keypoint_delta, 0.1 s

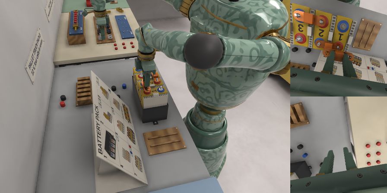R -244 557 1129, -1 100 -1, -23 1 97, 26. L 10 546 685, 0 100 -1, 23 -1 -97, 21. Base. Camera 772, 1 68 74, 100 -1 0

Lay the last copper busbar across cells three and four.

R500500500 L488499561494500522504499482 B500500500
